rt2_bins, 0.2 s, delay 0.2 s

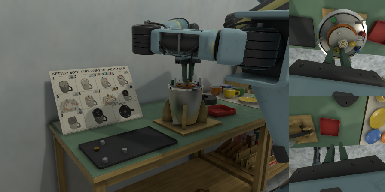R 393 -329 297, -1 0 -100, 1 -100 0, 16. L 428 19 227, -2 0 -100, -29 -96 1, 21. Base. Camera -159 874 395, 69 -68 -23, -70 -71 0

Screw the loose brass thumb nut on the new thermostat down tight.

0 128 128 128 128 128 128 218 128 128 128 128 128 76 224 128 128 128
